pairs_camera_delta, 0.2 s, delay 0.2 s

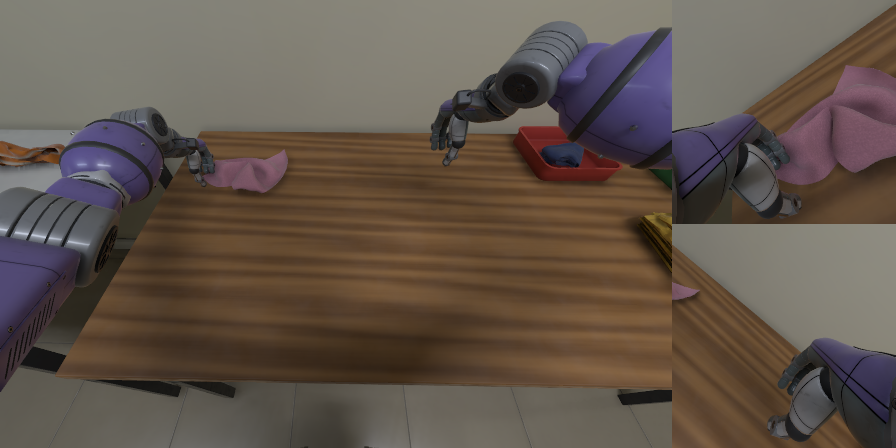R 216 -147 528, 0 62 78, -12 -78 62, 35, tips 15 22 124, 21 72 125, 4 72 125, -13 73 122. L -352 -132 706, 1 66 76, 1 76 -66, 40, tips 15 -20 124, 21 -74 125, 4 -74 125, -13 -75 122. Base. Head 0 52. Camera 506, 0 -62 -78

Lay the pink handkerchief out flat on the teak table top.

R: position x=+0 y=+0 z=+0 grip=+1 thumb thumb_x=+0 thumb_y=+0 thumb_z=+0 index index_x=+0 index_y=+0 index_z=+0 middle middle_x=+0 middle_y=+0 middle_z=+0 ring ring_x=+0 ring_y=-1 ring_z=+0 | L: position x=+1 y=+9 z=+15 rotation rx=+0.0 ry=-0.7 rz=-0.1 grip=-1 thumb thumb_x=+0 thumb_y=+0 thumb_z=+0 middle middle_x=+0 middle_y=+0 middle_z=+0 ring ring_x=+0 ring_y=+0 ring_z=+0 | base forward=+0 left=+0 turn_left=+0.0 | head pan=-0.1 tilt=+0.0
